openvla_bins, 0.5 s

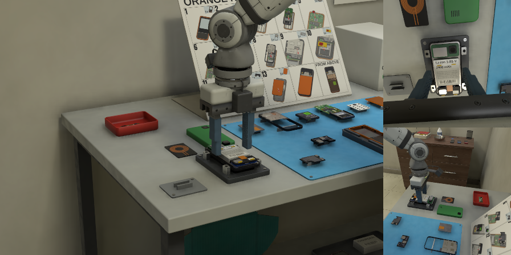R 75 33 1199, 1 94 34, 89 -17 43, 56. Camera 490, -1 -94 -34

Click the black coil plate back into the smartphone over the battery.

77 102 165 128 128 128 129
